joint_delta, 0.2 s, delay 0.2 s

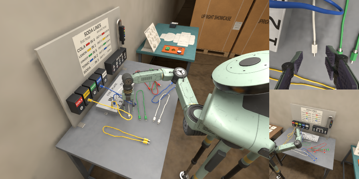R joints 58 104 -85 104 114 -89 -78, 689 -3 81, -9 13 -99, -82 -58 0, 48. Torso joints 618. Base. Camera 247 582 915, 41 -62 -66, -84 -54 -1

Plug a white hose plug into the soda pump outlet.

R501476459519464537505482
